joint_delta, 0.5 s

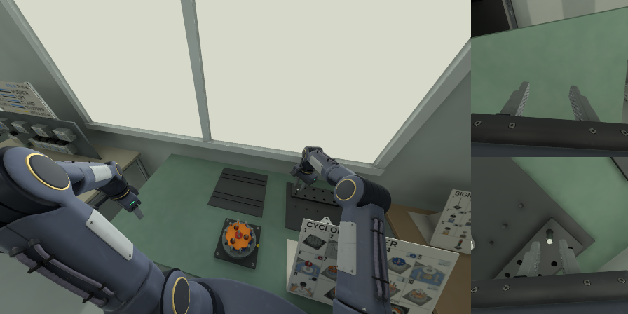R joints -3 67 1 44 -22 71 54, 663 -174 92, 0 0 -100, 67 74 0, 28. L joints 23 7 -27 108 -12 51 -58, 278 500 182, 0 0 -100, 26 97 0, 60. Torso joints 589. Base. Camera 55 23 762, 73 19 -65, 25 -97 0

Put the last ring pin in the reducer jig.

R505517498497500484500500 B500500500
